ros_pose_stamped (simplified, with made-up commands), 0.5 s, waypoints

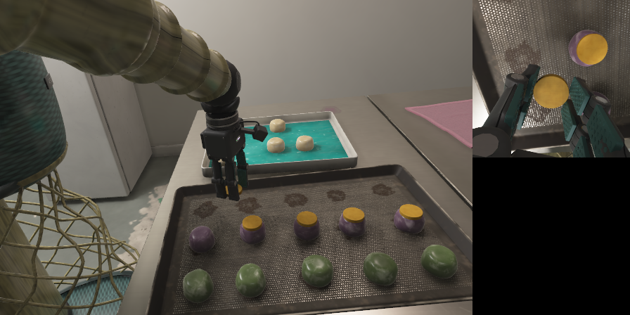R 545 -333 101, 1 1 -100, -68 -73 -1, 39. Base. Camera 408 -894 496, 23 84 -49, 94 -32 -11
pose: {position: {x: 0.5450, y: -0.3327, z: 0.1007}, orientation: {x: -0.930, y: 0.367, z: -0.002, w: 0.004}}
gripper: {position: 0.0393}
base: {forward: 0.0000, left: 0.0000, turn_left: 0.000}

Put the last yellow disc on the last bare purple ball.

pose: {position: {x: 0.4541, y: -0.3755, z: 0.0769}, orientation: {x: -0.930, y: 0.367, z: -0.001, w: -0.001}}
gripper: {position: 0.0362}
